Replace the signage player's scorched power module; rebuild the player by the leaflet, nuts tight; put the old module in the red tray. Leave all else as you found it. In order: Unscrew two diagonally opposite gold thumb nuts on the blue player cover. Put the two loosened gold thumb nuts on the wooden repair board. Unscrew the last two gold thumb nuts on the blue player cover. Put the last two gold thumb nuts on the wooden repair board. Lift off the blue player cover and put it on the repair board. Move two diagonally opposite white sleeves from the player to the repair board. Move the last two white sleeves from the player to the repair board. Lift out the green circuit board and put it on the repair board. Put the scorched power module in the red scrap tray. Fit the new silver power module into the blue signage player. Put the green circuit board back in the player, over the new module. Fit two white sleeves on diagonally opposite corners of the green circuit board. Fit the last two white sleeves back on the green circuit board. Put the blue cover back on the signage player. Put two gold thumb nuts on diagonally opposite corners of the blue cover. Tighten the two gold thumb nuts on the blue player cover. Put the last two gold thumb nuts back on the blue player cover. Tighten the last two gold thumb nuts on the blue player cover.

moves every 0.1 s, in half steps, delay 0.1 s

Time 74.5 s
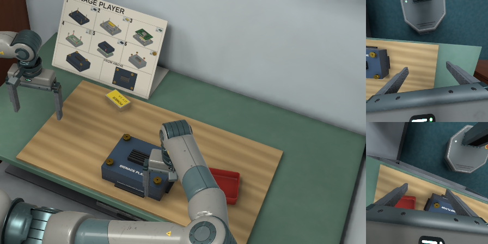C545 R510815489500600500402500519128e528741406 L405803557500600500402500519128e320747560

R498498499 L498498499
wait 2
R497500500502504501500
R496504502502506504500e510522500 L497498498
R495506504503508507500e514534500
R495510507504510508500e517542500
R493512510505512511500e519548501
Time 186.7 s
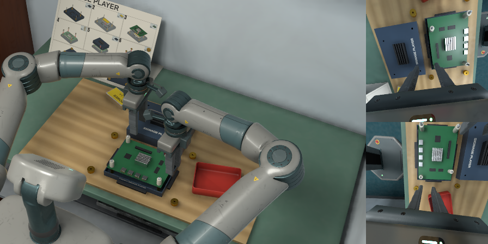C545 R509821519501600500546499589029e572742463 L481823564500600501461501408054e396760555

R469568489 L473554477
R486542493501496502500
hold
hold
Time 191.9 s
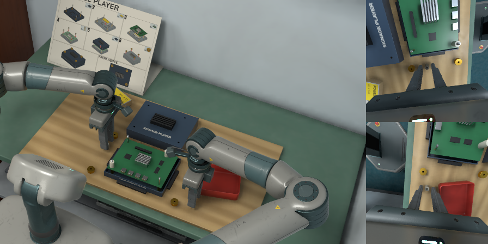C545 R529838504500600500539500592029e589754445 L457838559500600500461500408029e372768556

R469416555e460450544 L510450458
R458424578 L513452446
R449438597 L514456437
R443456608 L515460434
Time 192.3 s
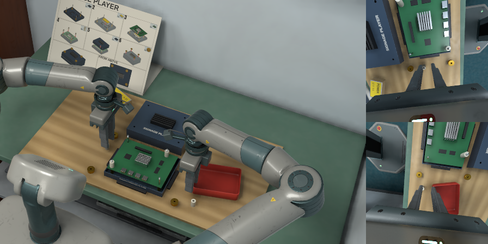C545 R525825511500600500539500592029e584747450 L459830553500600500461500408029e374764555

R440472613 L515464430
R439488614 L517472429
R439504614e417506600 L518480427
R444524606 L516498432
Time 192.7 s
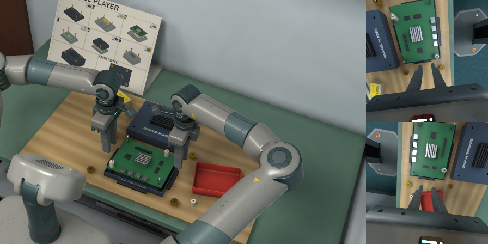C545 R517820529500600499539501592029e572745465 L461825543500600500461500408029e377759555

R452544589 L513518446
R466556563 L510536463
R481558537 L504544479
R491550515 L501542488
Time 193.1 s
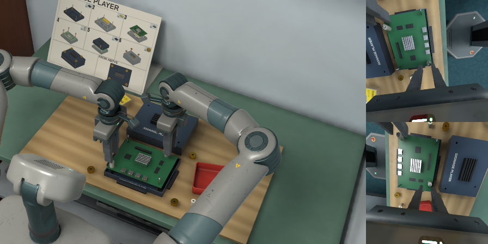C545 R509825544500600499539501592029e561748478 L464826534500600500461500408029e382759555

R497538503 L499534494e502518504
R499524498 L500524496
hold
hold
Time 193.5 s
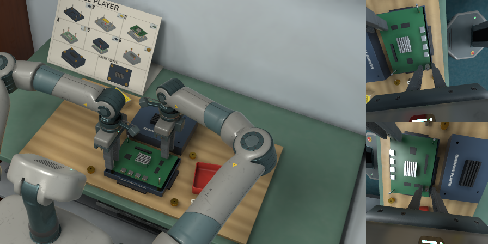C545 R507832546500600500539500592029e561752481 L464832533500600500461500408029e383762556

hold
hold
R499498498500500500478 L499498498500500500478
hold
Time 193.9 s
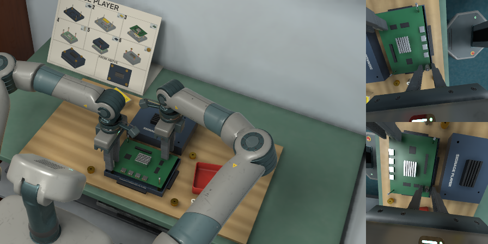C545 R508833546500600500539500592029e561752481 L464833533500600500461500408029e383762556

L500498500
hold
R500496500 L500496500
R500482500 L500482500
R499464498 L500464500
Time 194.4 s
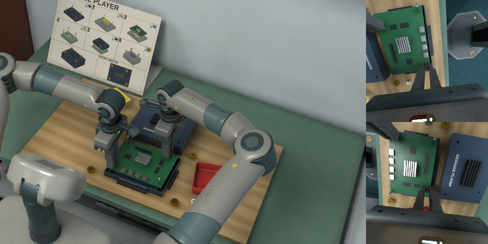C545 R508833546500600500539500592014e561752481 L464833533500600500461500408014e383762556

R499446498 L500444500
R506438499 L496436502
R539454505 L483452516
R581480510e527502477 L465478535502500499500
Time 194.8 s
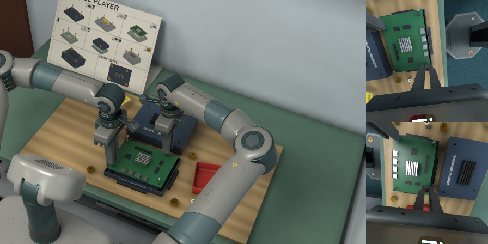C545 R508826546500600500539500592014e561749480 L464827533500600500461499408014e382759555

R621510517e543518468 L454512549
R632536517 L449538553
R634556516 L451560548
R628566514 L457572541
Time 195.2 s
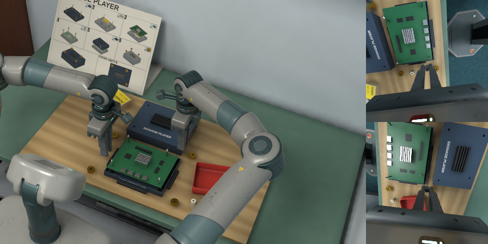C545 R522826548500600500539500592014e566751475 L458826539500600500461500408014e374760555

R607570510 L469574529
R584570507 L479566518e484536503
R550556504 L490552507
R527538501 L495534502
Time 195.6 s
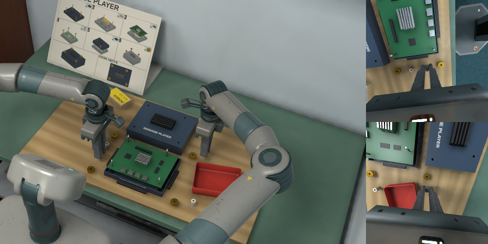C545 R540837551499600499539501592014e572759472 L452837545500600500461500408014e368768555

R508520499 L497520499
hold
hold
hold
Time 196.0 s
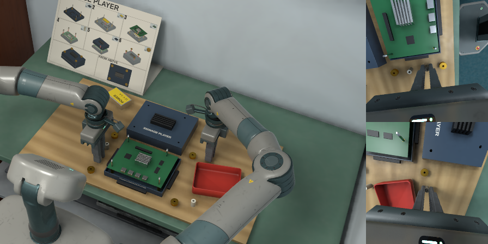C545 R544842551500600500539500592014e573762472 L452842545500600500461500408014e368770555

hold
hold
R499500498500500500515 L499498498500500500536
hold
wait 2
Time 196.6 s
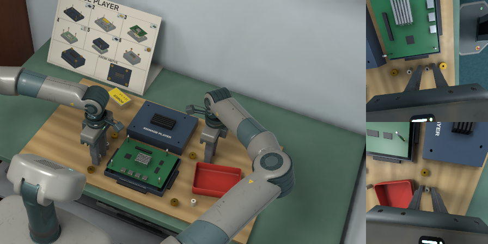C545 R544842551500600500539500592029e573762472 L452842545500600500461500408049e368770555

R499492498 L499490498
R499482498 L499478498
R499472498 L504458498
R501464497 L513436494
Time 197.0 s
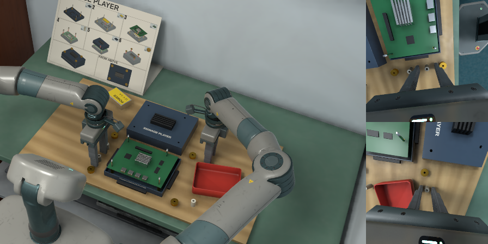C545 R544842551500600500539500592029e573762472 L452841545500600500461500408050e367769555

R503456486 L534422492
R506444464 L559416485
R511438434 L587428479
R516442406e545462423 L607444475
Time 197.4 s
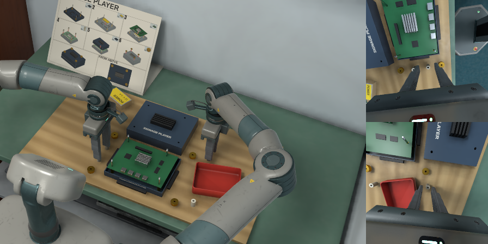C545 R544835549500600500539500592029e574758470 L456831545500600500461500408050e372763555

R519456393 L619466472e623472496
R517470399 L625486471
R510480423 L618506475
R504490455 L604528478
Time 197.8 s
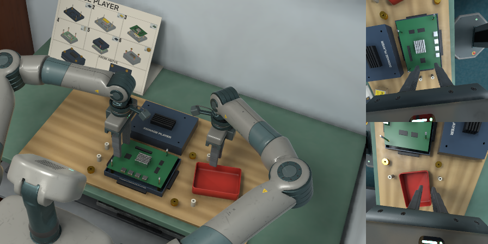C545 R547828535500600501539499592029e582753457 L473824541499600500461500408050e390758555

L576542484
L544548490
L517542495
L504534498
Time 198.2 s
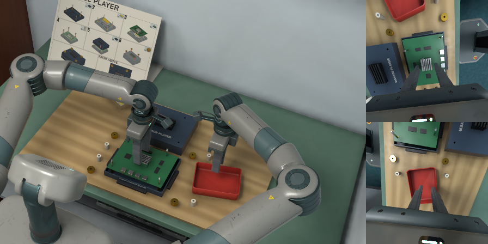C545 R548827529500600500539500592029e584752452 L488829538499600500461500408050e404761553

L499522498
hold
R499498498
hold
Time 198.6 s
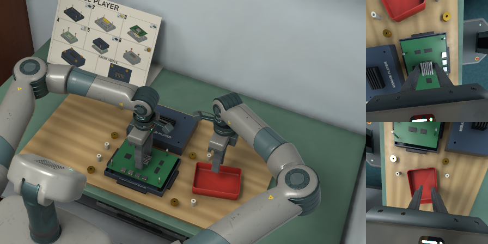C545 R547827529500600500539500592029e584752452 L488834538500600500461500408050e405764554

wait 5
L496498500
hold
hold
hold
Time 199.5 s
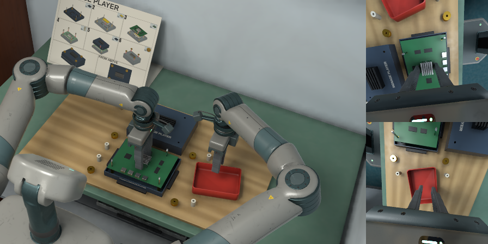C545 R548827529500600500539500592029e584752452 L488834538500600500461500408050e405764554

hold
L499498498500500500475
hold
hold
hold
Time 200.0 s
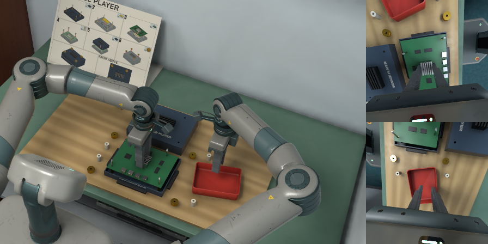C545 R548827529500600500539500592029e584752452 L488834538500600500461500408036e405764554

L497488499
L497470499
L497448499
L497432499
L476428506
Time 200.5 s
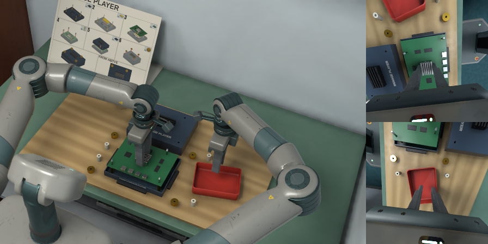C545 R548827529500600500539500592029e584752452 L488831538500600500461500408036e405762554

L438436523
L398454540e398480507
L374470551e375492509
L365486555e367504506
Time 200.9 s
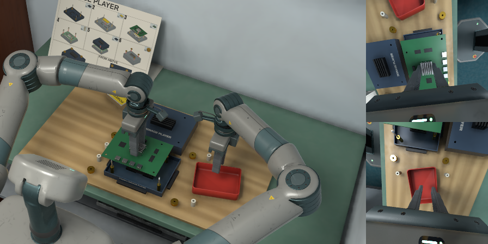C545 R548827529500600500539500592029e584752452 L481821541500600500461500408036e397757554

L361498557e363514501
L360506555
L360512555
L362520554
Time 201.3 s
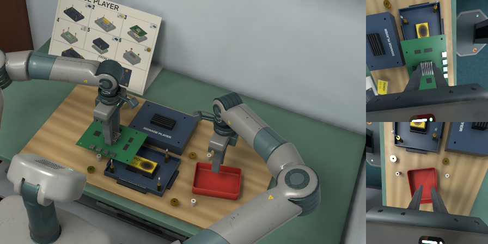C545 R548827529500600500539500592029e584752452 L460820550500600500461500408036e375758554

L365530555
L370544553
L376562550e389546472
R499498498 L396576541e413546475
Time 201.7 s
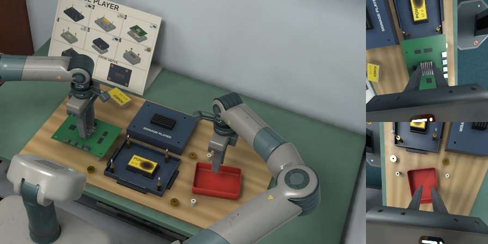C545 R547827529500600500539500592029e584752452 L439825559500600500461500408036e354764551

L423586529e437546482
L453578516
L475562507
L490538502
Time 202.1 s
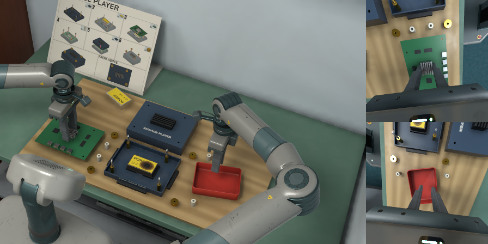C545 R547826529500600500539500592029e584752452 L425838565500600500461500408036e342771548

hold
hold
hold
hold
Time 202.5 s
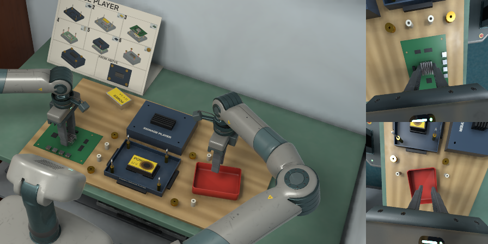C545 R547827529500600500539500592029e584752452 L423843565500600500461500408036e340774547

hold
hold
L501498497
L503498497
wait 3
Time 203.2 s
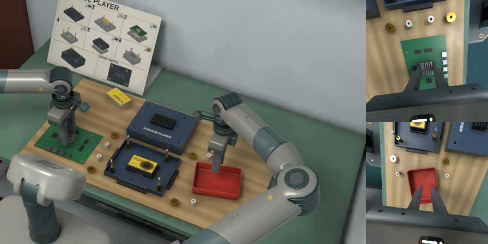C545 R547827529500600500539500592029e584752452 L424843565500600500461500408036e341774548

R499498498500500500535 L501500497500500500514
hold
hold
L499498498
R497498497 L499494498
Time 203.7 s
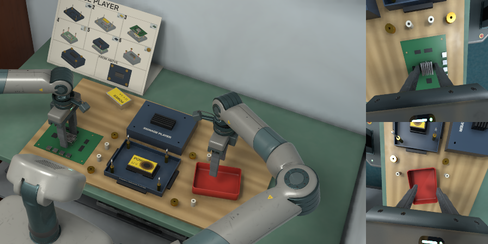C545 R547827529500600500539500592064e584752452 L424843565500600500461500408050e341774548

R480494500 L499482498
R459488505 L499464498
R428482510 L499440498
R402478515 L499420498
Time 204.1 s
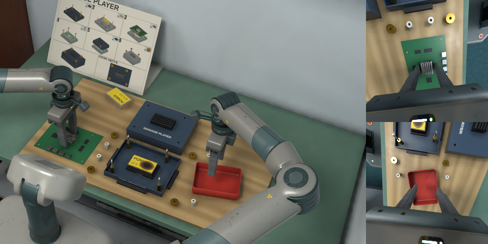C545 R545826530500600500539500592064e583752454 L424841565500600500461500408050e341773548

R381476517e447472563 L499420498
R370478518 L499432498
R366482517 L499456498
R364490518
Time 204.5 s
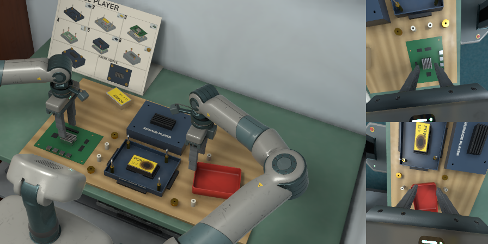C545 R528823532500600500539500592064e576748462 L424829565500600500461500408050e341768547

R364498518
R364508518e420492577
R370526518e419500575
R378544516
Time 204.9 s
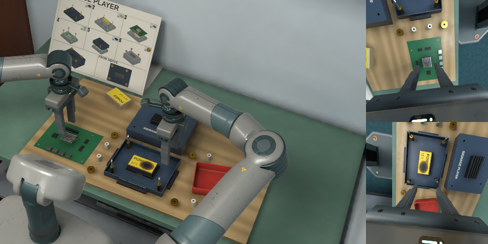C545 R507822536501600500539500592064e564745474 L424827565500600500461500408050e341767547

R404566511
R433578507
R464574503
R485560500
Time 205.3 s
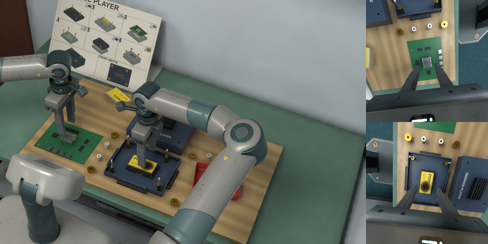C545 R490831538501600499539500592064e554748484 L423827565500600500461500408050e341767547

R495542498
R498528496
R499518498
hold
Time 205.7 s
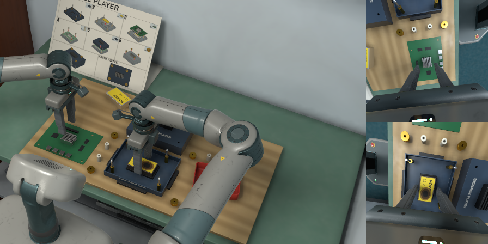C545 R488839538500600500539500592064e553752487 L424827565500600500461500408050e341767547

R501502497
hold
hold
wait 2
R503498497
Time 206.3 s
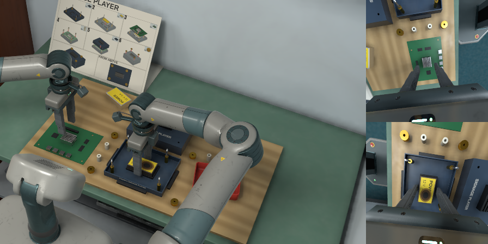C545 R488841538500600500539500592064e553753487 L424827565500600500461500408050e341767547

hold
hold
hold
hold
R501498497500500500475
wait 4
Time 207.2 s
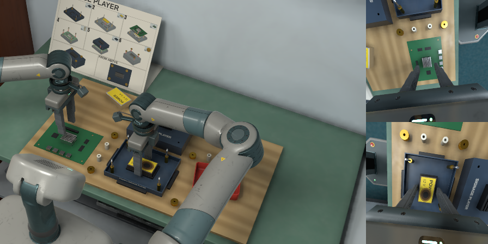C545 R488841538500600500539500592064e553753487 L424827565500600500461500408050e341767547

hold
R501490497
R501478497
R505456498
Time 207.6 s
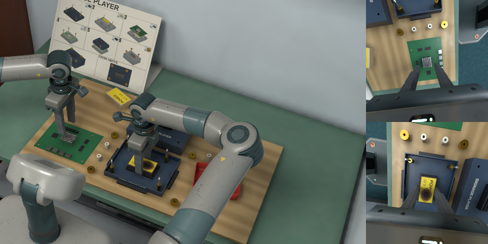C545 R488840538500600500539500592049e553753487 L424827565500600500461500408050e341767547

R517432495e509466481
R541420489500498500500e524458465
R573420481
R600438474500496500500
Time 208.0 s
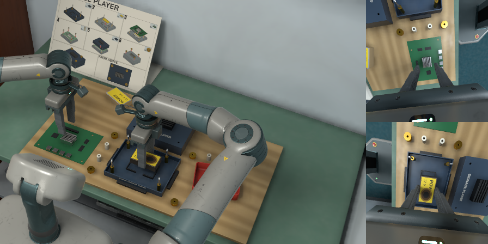C545 R492831538500600500538500592049e555748484 L424827565500600500461500408050e341767547

R620458469500496500500
R630478467500496500500
R634494467500496500500e580514423
R636504467500496500500e576520423
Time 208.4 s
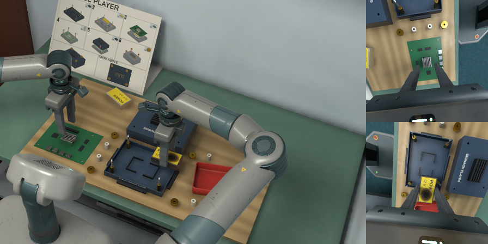C545 R510824533500600500536500593049e566746473 L424827565500600500461500408050e341767547

R636512467500494500500e571524423
R634518467
R630522467499496498500
R618524470499496498500
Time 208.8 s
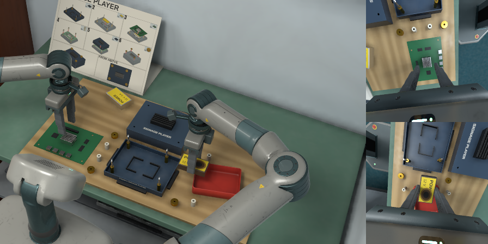C545 R531827529499600500534500594049e578749460 L424827565500600500461500408050e341767547

R598522475
R569516483
R539508489
R517502495 L499498498
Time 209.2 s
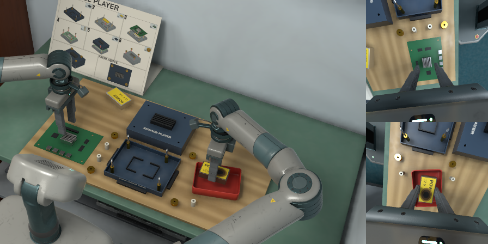C545 R546830525500600500532500595049e586754451 L424827565500600500461500408050e341767547

hold
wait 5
R497498499
hold
hold
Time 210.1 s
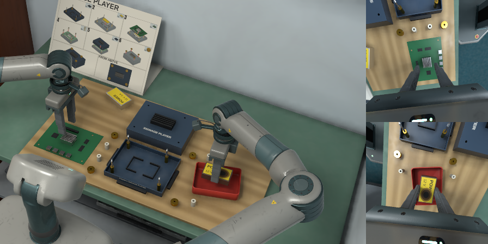C545 R548831525500600500532500595049e587755450 L424827565500600500461500408050e341767547

hold
R502510499
R504524500
R504540500500498500500e501518508
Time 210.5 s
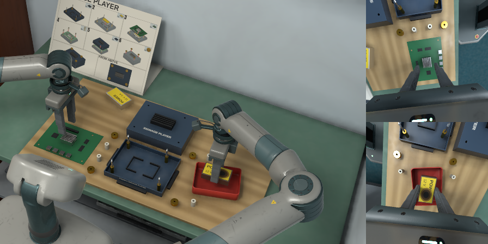C545 R548831525500600500532500595049e586755450 L424827565500600500461500408050e341767547

R504548500e501520508
R502544499
R499534498
R499518498
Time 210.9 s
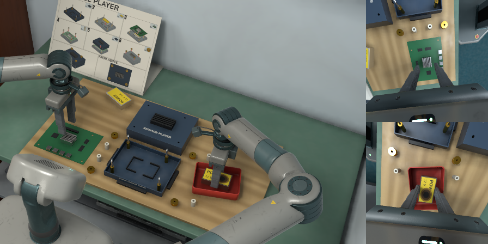C545 R548839526500600500532500595049e587758451 L424827565500600500461500408050e341767547

hold
hold
hold
hold
R499500498500500500515 L499498498500500500514
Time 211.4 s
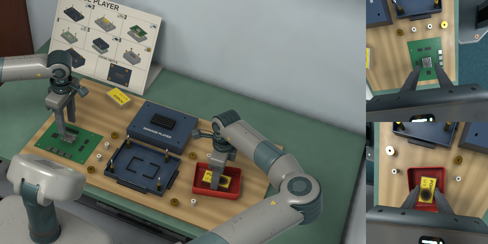C545 R548841525500600500532500595049e587759451 L424827565500600500461500408050e341767547

hold
hold
hold
R499490498 L508500509500482500500
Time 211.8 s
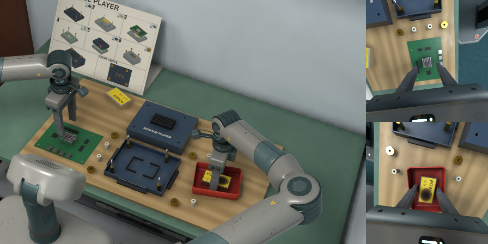C545 R548841525500600500532500595064e587759451 L424827565500600500461500408064e341767547

R499478498 L524504531500452500500e532492512
R499456498 L543508558500414500500
R501436497 L561510578502382499500
R501428497 L569514592502360499500
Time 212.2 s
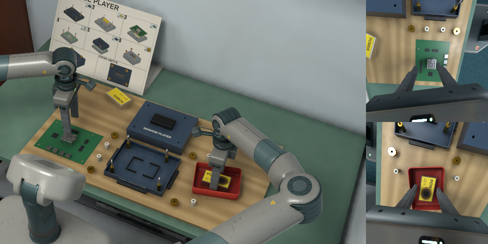C545 R548837525500600500531500595064e587758451 L428827571500600499489499401064e345766548

R499432498 L573516597502350499500
R498450496 L575516601502346499500e606496528
L577516602502344499500
L577514602503344501500
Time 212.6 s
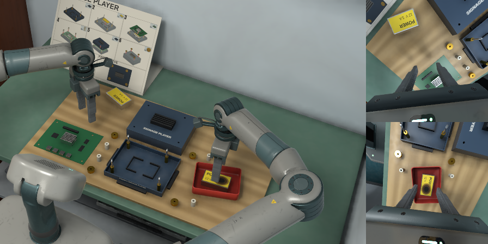C545 R548827525500600500532500595064e586754449 L439830586500600499564499423064e359766553

L577514602504344500500
L575514602504344500500
L576514604504344500500
L571514598503352501500
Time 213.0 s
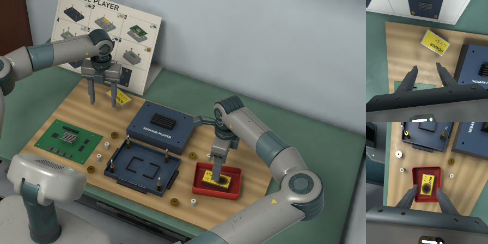C545 R548827525500600500532500595064e586753449 L452833603500600499600500498064e378766556

L565514587503364501500
L550510565504396500500
L530506539504436500500
hold
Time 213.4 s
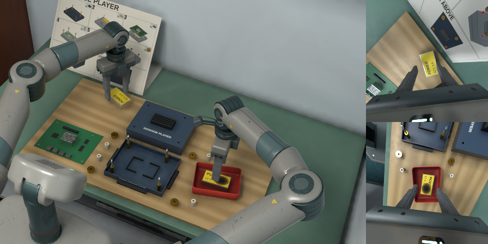C545 R548827525500600500532500595064e586753449 L461835616500600499578501563064e400769556

R497496499
L500498500502496499500
L499498498
hold
